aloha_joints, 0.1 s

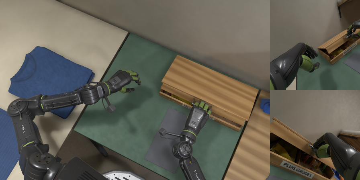R joints 24 36 -45 114 -30 -54 69, 568 -165 987, 73 -1 -68, 68 1 73, 0, tips 15 42 124, 20 53 125, 5 52 124, -12 57 121, -28 54 109. L joints 44 52 -52 121 32 -45 54, 518 114 1028, 33 -39 -86, -86 24 -45, 23, tips 15 -28 124, 21 -65 125, 4 -66 125, -12 -67 122, -27 -68 110. Torso joints 472. Base. Camera 84 -174 2371, 29 19 -94, 45 -89 -4
[0.776, 0.908, -0.906, 2.107, 0.554, -0.789, 0.949, 0.24, 0.015, -0.028, 0.124, 0.021, -0.065, 0.125, 0.004, -0.066, 0.125, -0.012, -0.067, 0.122, -0.027, -0.068, 0.110, 0.416, 0.634, -0.779, 1.991, -0.524, -0.937, 1.209, 0.00, 0.015, 0.042, 0.124, 0.020, 0.053, 0.125, 0.005, 0.052, 0.124, -0.012, 0.057, 0.121, -0.028, 0.054, 0.109, 0.472, 0.000, 0.000, 0.000]

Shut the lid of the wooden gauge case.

[0.776, 0.907, -0.906, 2.106, 0.555, -0.789, 0.948, 0.24, 0.015, -0.028, 0.124, 0.021, -0.065, 0.125, 0.004, -0.066, 0.125, -0.012, -0.067, 0.122, -0.027, -0.068, 0.110, 0.416, 0.631, -0.777, 1.984, -0.524, -0.930, 1.216, 0.00, 0.017, 0.056, 0.119, 0.020, 0.046, 0.122, 0.005, 0.051, 0.123, -0.013, 0.057, 0.121, -0.027, 0.052, 0.108, 0.472, 0.000, 0.000, 0.000]
